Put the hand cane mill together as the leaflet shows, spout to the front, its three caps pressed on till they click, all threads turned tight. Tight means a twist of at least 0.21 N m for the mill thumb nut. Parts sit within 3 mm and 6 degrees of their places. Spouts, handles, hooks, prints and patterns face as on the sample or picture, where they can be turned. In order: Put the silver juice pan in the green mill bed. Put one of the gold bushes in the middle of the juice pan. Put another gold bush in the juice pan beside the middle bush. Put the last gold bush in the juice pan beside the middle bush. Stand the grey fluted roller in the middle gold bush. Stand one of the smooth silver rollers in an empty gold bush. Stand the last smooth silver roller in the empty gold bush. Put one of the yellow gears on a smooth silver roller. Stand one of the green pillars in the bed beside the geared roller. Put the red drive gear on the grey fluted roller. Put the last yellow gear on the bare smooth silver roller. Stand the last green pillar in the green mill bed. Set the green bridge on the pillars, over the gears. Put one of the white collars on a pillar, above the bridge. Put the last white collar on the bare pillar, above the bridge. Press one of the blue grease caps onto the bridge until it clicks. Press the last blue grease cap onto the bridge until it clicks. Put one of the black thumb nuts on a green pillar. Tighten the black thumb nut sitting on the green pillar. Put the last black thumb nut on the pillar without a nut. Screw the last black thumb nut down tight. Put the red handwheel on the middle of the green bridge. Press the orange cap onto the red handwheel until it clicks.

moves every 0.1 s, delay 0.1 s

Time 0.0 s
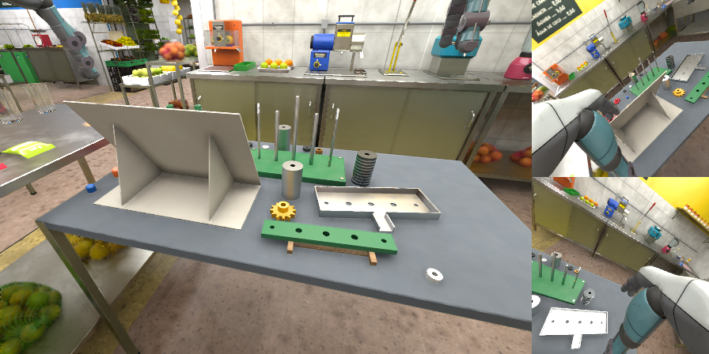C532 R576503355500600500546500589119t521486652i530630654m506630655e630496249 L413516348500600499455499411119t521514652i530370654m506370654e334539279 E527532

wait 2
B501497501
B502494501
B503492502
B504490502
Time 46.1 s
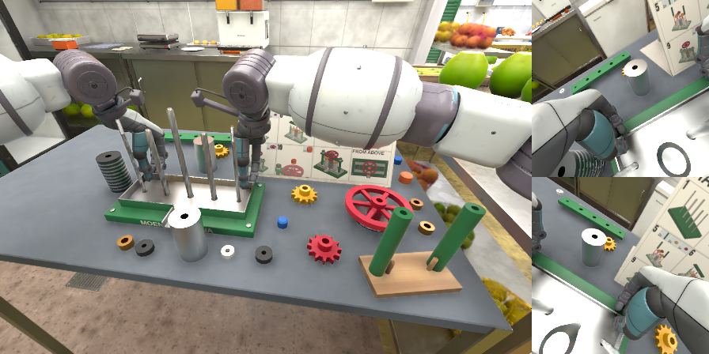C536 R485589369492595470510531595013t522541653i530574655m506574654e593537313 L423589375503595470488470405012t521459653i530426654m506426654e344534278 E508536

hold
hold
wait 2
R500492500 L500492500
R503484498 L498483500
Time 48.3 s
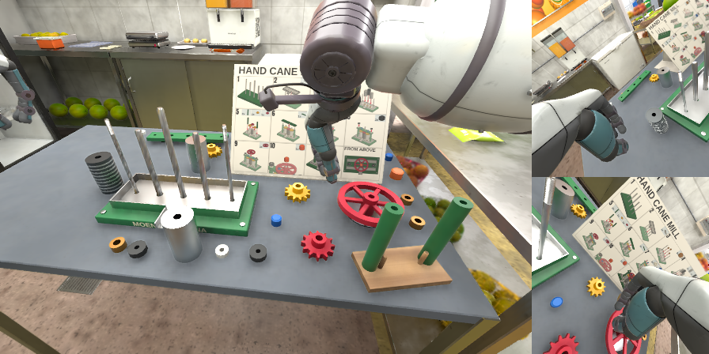C536 R534570350527595484503516599013t521541653i530574655m506574654e627520292 L368548366500600500461500408012t521459653i530426654m506426654e330535242 E507536

hold
hold
hold
hold
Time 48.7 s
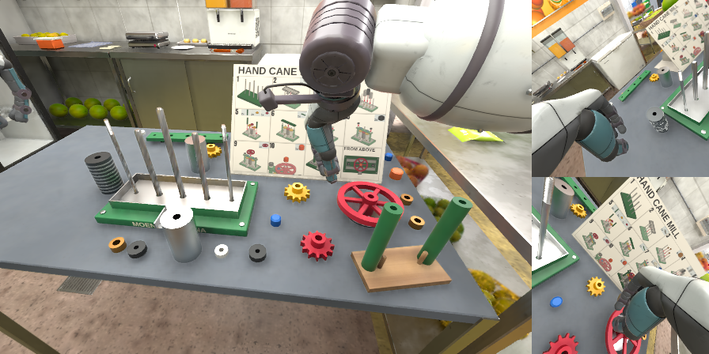C536 R534570350527595484503516599013t521541653i530574655m506574654e626520292 L368548365500600500461500408012t521459653i530426654m506426654e329535242 E508536

hold
L500501501
hold
hold
hold
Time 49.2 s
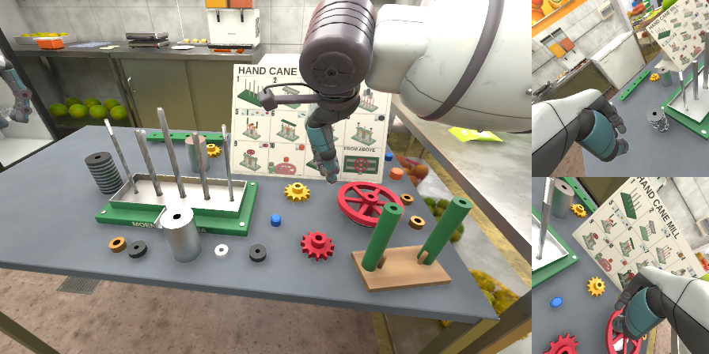C536 R534570350527595484503516599013t521541653i530574655m506574654e626520292 L367548366500600500461499408012t521459653i530426654m506426654e330535242 E507536

Rt500499501i500503501
Rt499487503i499516503m500492493
Rt499468503i496536503m501479471
Rt500457500i494543499m502482452
Rt501458497i493538495m502490451
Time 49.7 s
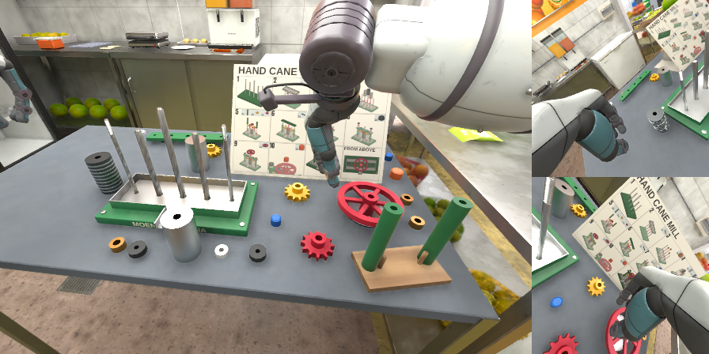C536 R534570350527595484503516599047t521514656i526608658m507554625e626520292 L368548366500600500461499408012t521459653i530426654m506426654e329535242 E507536

Rt501472496m501499471
Rm500500488
Rm500501495
hold
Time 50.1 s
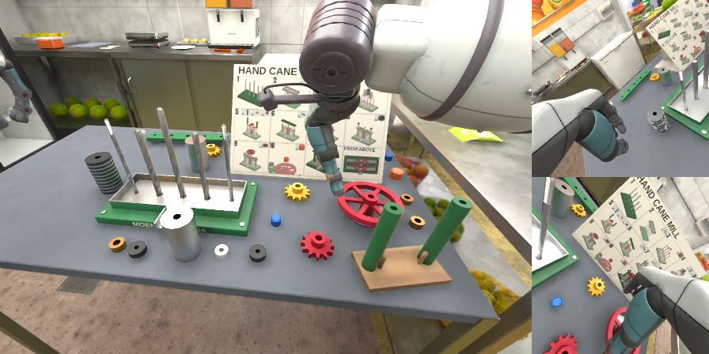C536 R534570350527595484503516599085t521486652i522629653m508554595e626520292 L367548366500600500461499408012t521459653i530426654m506426654e329535242 E507536

R504501500t500504501i500497501
R510503502501499498500t500507502i500493502
R520507504502498496500t500510501i500490501
R530511505503497495500t500511501i500489501
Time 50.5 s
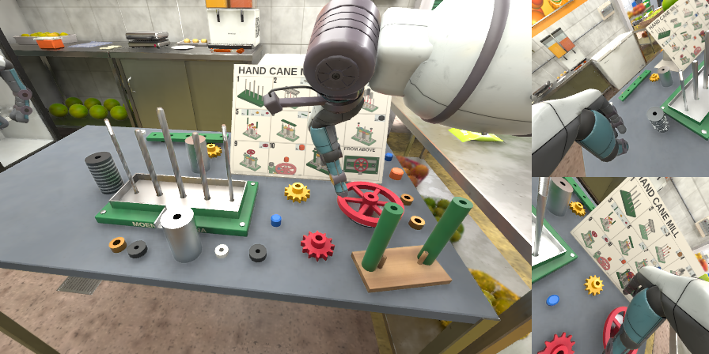C536 R538571351530594486502514599075t522493654i522622655m508555593e629520290 L368548366500600500461500408012t521459653i530426654m506426654e330535242 E508536

R538514506503497493500t500511500i500490500e521506482
R543515507503497492500t500510500i500490500e521504480
R544516508504497492500t500509500i500490500e524506477
R544516508505496492500t500510500i500490500e522508477 L500500500
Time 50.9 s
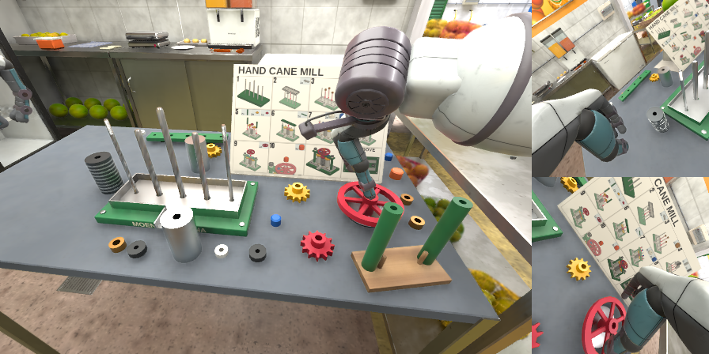C536 R556577354541591492499509600056t522506654i522608655m508555593e638523281 L367548366500600500461500408012t521459653i530426654m506426654e330535242 E508536

R544516508504496492500t500510500i500489500e522507476
R544517508504496492500t500509500i500489500
R542516508505496492500t500509500i500489500
R539516506504497493500t500509500i501490500
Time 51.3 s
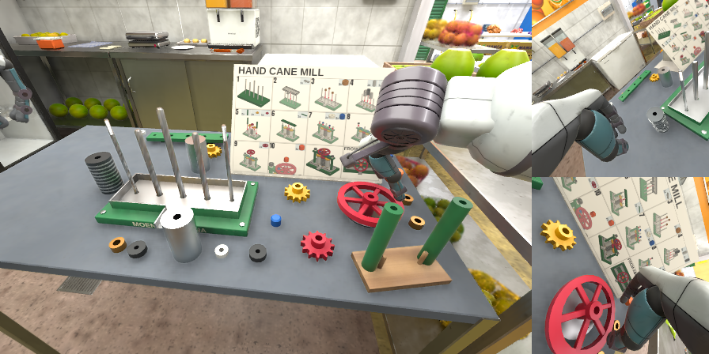C536 R576584358552586500494504600038t522517654i522595655m508555593e647527271 L368548366500600500461500408012t521459653i530426654m506426654e329535242 E507536

R532512505503498494500t500509500i500495500e512505483 L500500500
R522507504502498496500t500499500
R512504502502499498500t500508498i501488498m500500498
R505502501t500501500i500498500m500500499
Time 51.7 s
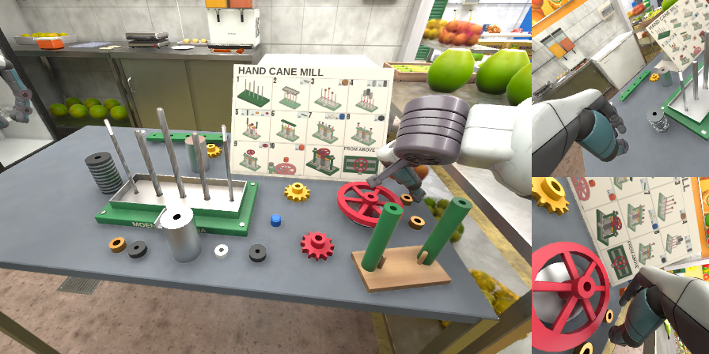C536 R586588360557582505491501600028t522523654i522588655m508555593e652530265 L368548366500600500461500408012t521459653i530426654m506426654e329535242 E507536

Rt500505500m500500501
Rt501510499i501494499m500500499
Rt500502500i500502500m500500501
hold
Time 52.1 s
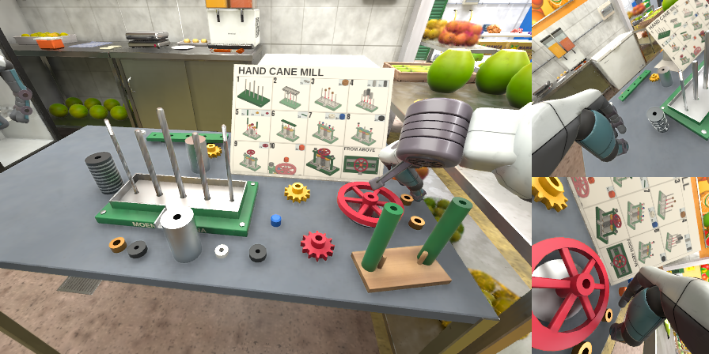C536 R587588360557582505491500600016t522532653i523582654m508554592e652530265 L368548366500600500461499408012t521459653i530426654m506426654e329535242 E507536

Rm500500501
hold
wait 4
R501504500t500501500i500499500
R502509499
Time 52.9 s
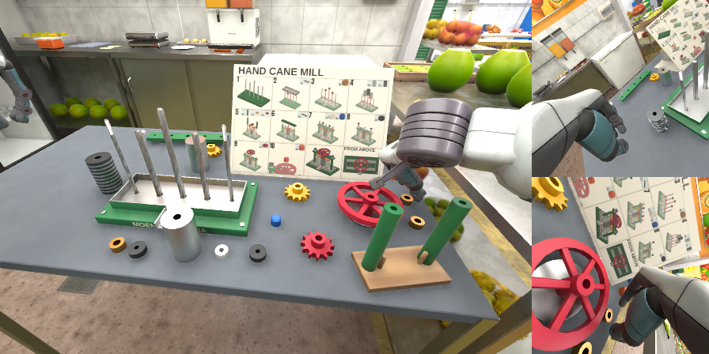C536 R587588360557582505491500600023t522528653i523588655m509554593e652530265 L368548366500600500461499408012t521459653i530426654m506426654e330535242 E508536

R502514499500500499500
R501515499
R501513500
R501509500
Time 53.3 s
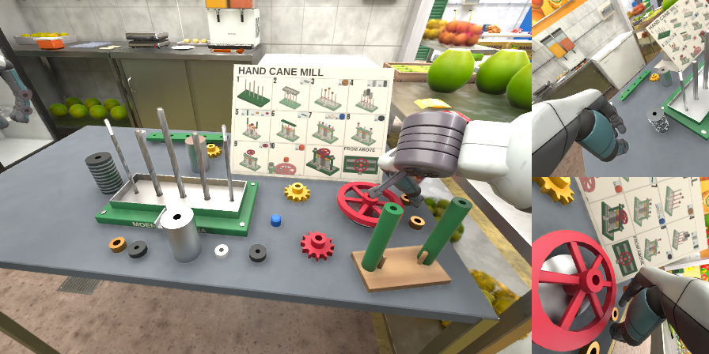C536 R587594360558581505491500600022t522529653i523587655m509554593e652533265 L368548366500600500461499408012t521459653i530426654m506426654e329535242 E508536

R500506499
hold
hold
hold
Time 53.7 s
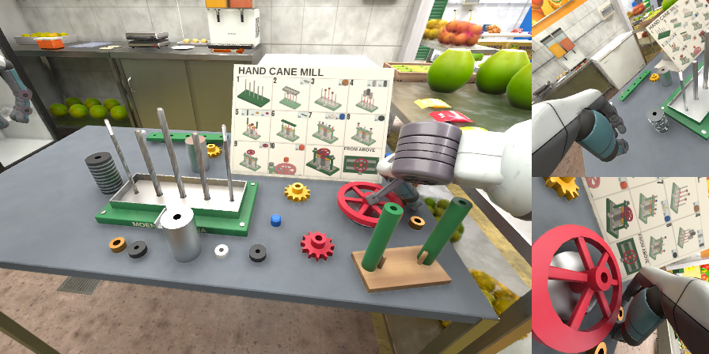C536 R587596360558582505491500600022t522529653i523587655m509554593e652534265 L368548366500600500461499408012t521459653i530426654m506426654e330535242 E507536

Rt500504500i500497500
Rt499507500i500494500
Rt500510500i501491500
Rt500511500i501489500
Rt500501500i500497500
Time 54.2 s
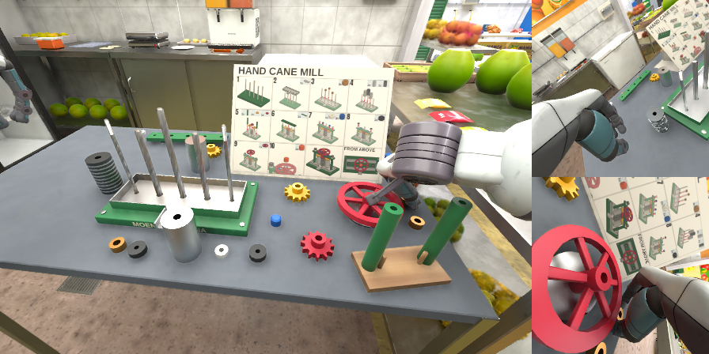C536 R587596360558582505491500600010t522537654i523580655m509554593e652534265 L368548366500600500461499408012t521459653i530426654m506426654e329535242 E507536

Rt500504498i500495498m500500498
Rt501509496i502490496m500499496
Rt501514496i502488496
Rm500500496
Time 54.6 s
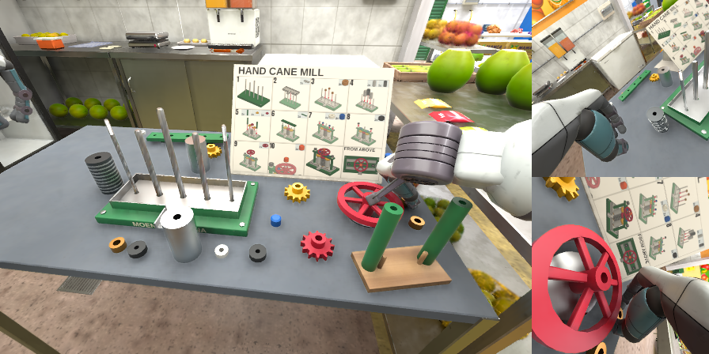C536 R587596360558582505491500600009t522537653i524579654m509554590e652534265 L368548366500600500461499408012t521459653i530426654m506426654e329535242 E507536

Ri502488497m500500496
Rm500500496
Rm500500496
Rm500500496
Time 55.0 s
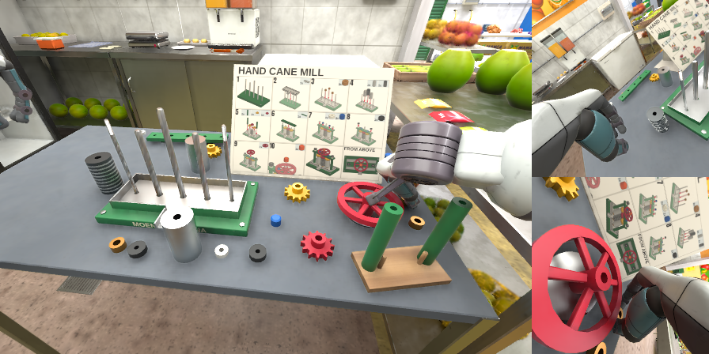C536 R587596360558582505491500600008t522538653i524579655m509554585e652534265 L368548366500600500461499408012t521459653i530426654m506426654e330535242 E507536

R500495500
R499486500500499500500m500500496e501491498
R492475500500497500500e499485500
R481466499500494500500e497484503
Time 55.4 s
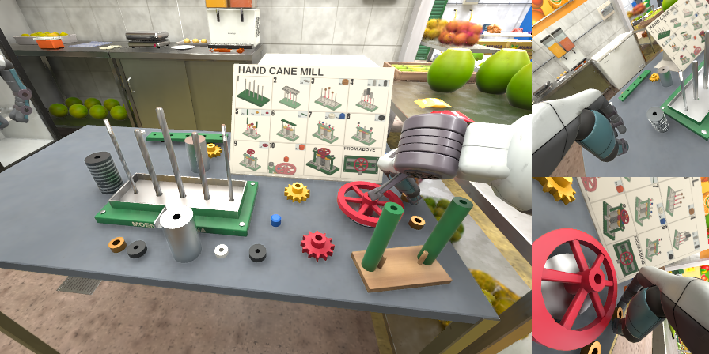C536 R586590359558582506489500599009t522538653i524579655m509554580e652530265 L368548366499600500461499408012t521459653i530426654m506426654e329535242 E507536

R470460499500491500500m500502498e494482507
R464459499500489500500e492481509
R462458499500488500500e489479511
R463459498499488500500e488479511
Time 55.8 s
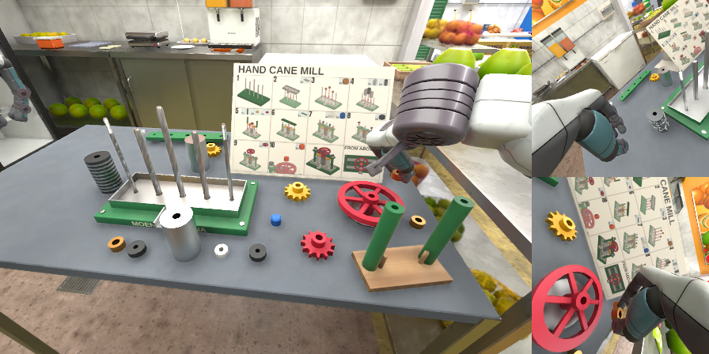C536 R572572359556581515474500596009t522538653i524579655m509556579e648522268 L368548366500600500461500408012t521459653i530426654m506426654e330535242 E507536

R463460498499488500500e488480511
R462459499500488501500e486479511
R461461499500488501500e484479512
R459462498500488500500
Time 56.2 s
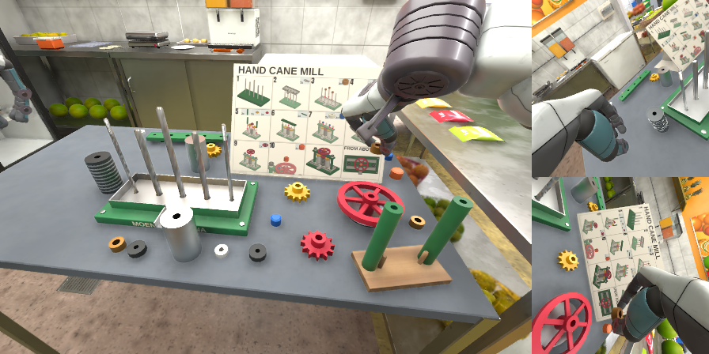C536 R555555359552582525456500590009t522538653i524579655m509556578e642512273 L368548365499600499461499408012t521459653i530426654m506426654e330535242 E507536

R457465498500488500500
R454472498499488500500e480483517
R451476499500487501500e476483518
R448480499500487501500e474486520
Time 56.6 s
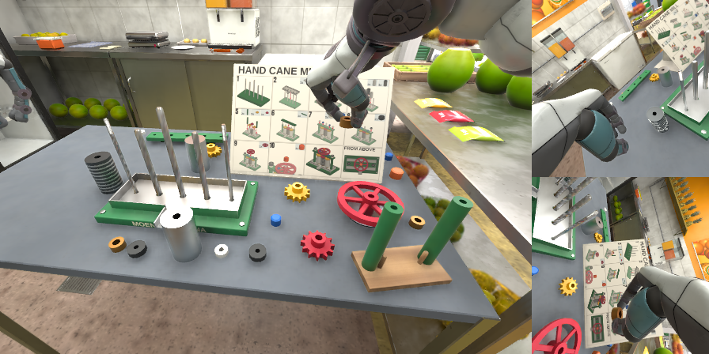C536 R534542359547582534441501580009t522538653i524579655m509556578e633505281 L368548366499600500461499408012t521459653i530426654m506426654e330535242 E508536

R447486498500487500500e472490522
R446490498500488500500e470492523
R446493499500488501500e469493522
R446494499500488501500e469494521
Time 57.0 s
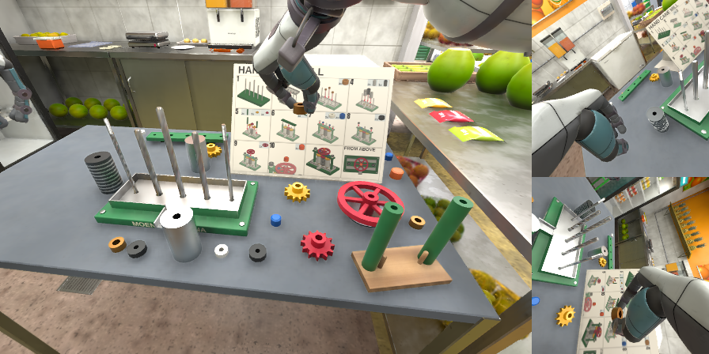C536 R511537358540582542427501568009t522538653i524579655m509556578e619500291 L368548366499600500461499408012t521459653i530426654m506426654e330535242 E508536

R446494498500488501500e469495520
R445494498500487501500e465496520
R446495499500487500500t502512497e465497519
R446495499500488500500e464497518
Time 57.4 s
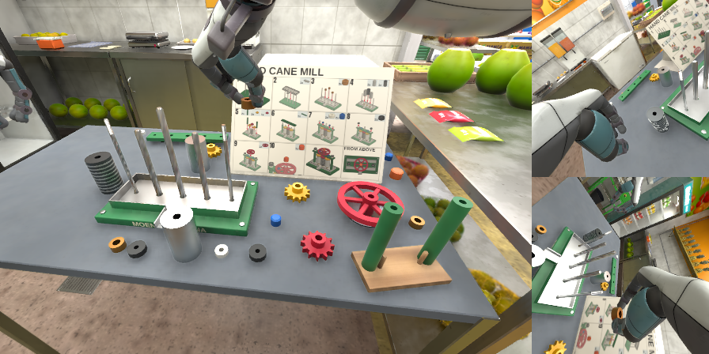C536 R486534358532582548415501553009t522538653i524579655m509556578e604498300 L368548366499600500461499408012t521459653i530426654m506426654e329535242 E508536

R446494499501488501500e464499517
R446494498501488501500e464501516
R447495498500488501500e465501514
R450495499500488501500e464500512
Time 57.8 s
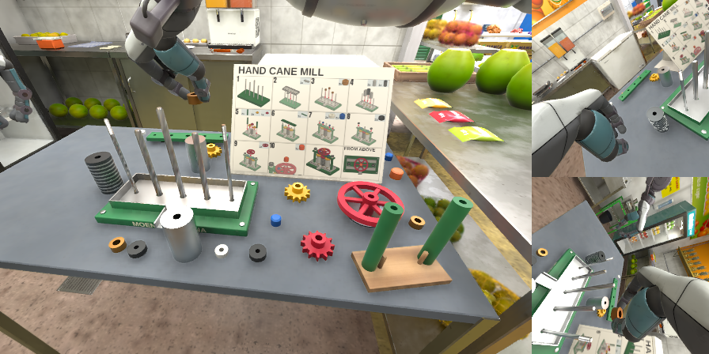C536 R462532357522582553407501538009t522538653i524579655m509556578e587497307 L368548366499600500461499408012t521459653i530426654m506426654e329535242 E508536

R460499500500491501500
R476506500500494501500
R490508500
R497504500
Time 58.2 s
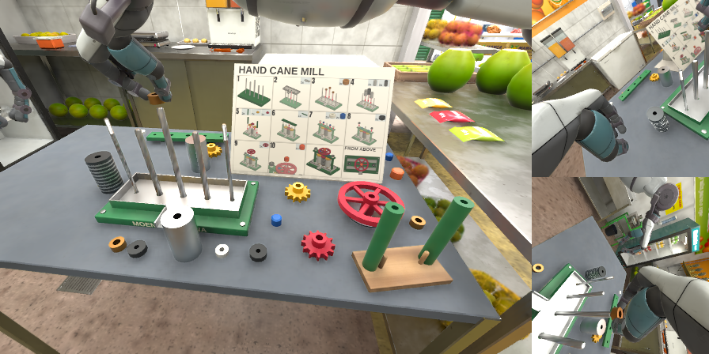C536 R450533357517582554404501529009t522538653i524579655m509556578e579499310 L368548366500600500461499408012t521459653i530426654m506426654e330535242 E507536

hold
hold
hold
hold
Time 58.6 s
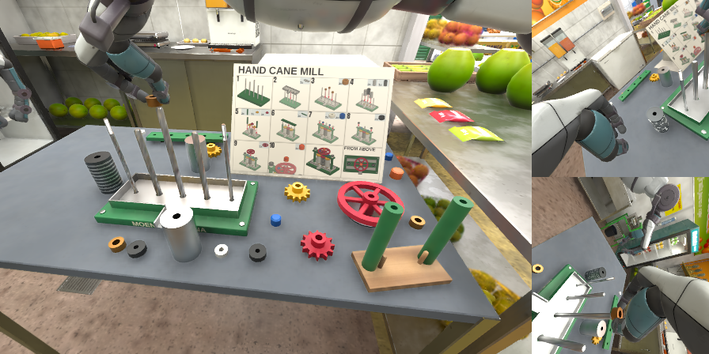C536 R450533357517582555404500529009t522538653i524579655m509556578e579499310 L368548366500600500461499408012t521459653i530426654m506426654e330535242 E507536

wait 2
R502501500501500500500
R503502500502500501500
R503503500502500502500
R503504500
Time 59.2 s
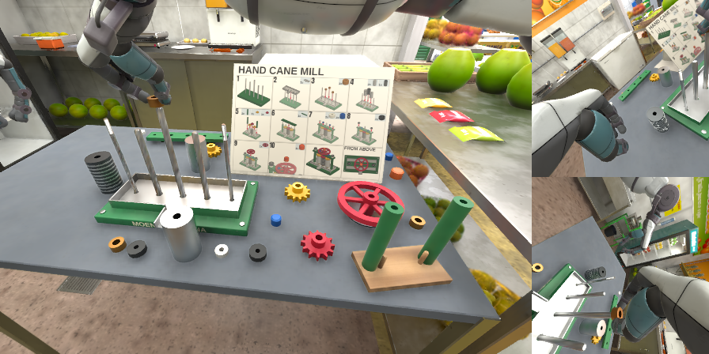C536 R450534357516581556404499529009t522538653i524579655m509556578e580500310 L368548366500600500461499408012t521459653i530426654m506426654e330535242 E507536

R502505500
R500505500
R500504500
R500502500
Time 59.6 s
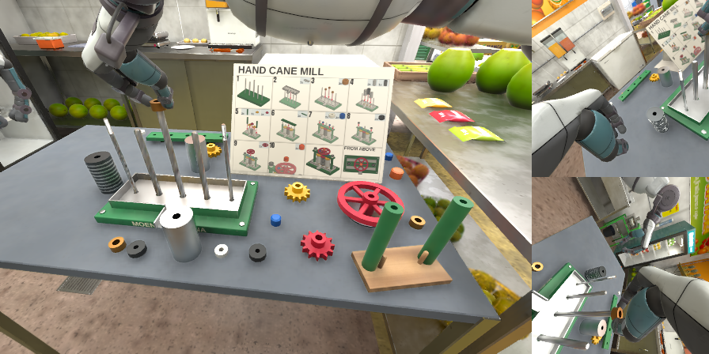C536 R451536357515581556404498529009t522538653i524579655m509556578e581501310 L368548366500600500461499408012t521459653i530426654m506426654e330535242 E508536

hold
hold
R500505500501500500500
R500510499503500499500
